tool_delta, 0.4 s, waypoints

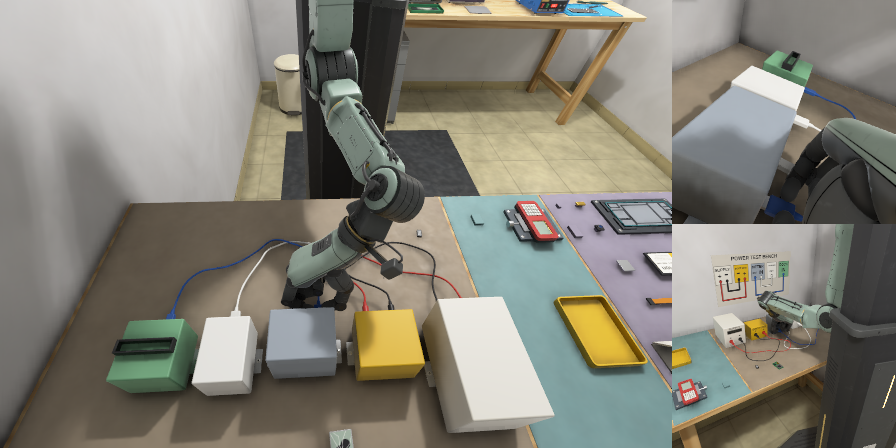R -20 537 246, 5 96 -27, -100 5 0, 4, tips 21 39 129, 24 69 131, 8 54 76, -13 51 68. Base. Camera 564, 2 76 65, 100 -3 0

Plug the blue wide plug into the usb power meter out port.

R507498502500500502496t504520489i505480487m500500500r500500500 B500500500
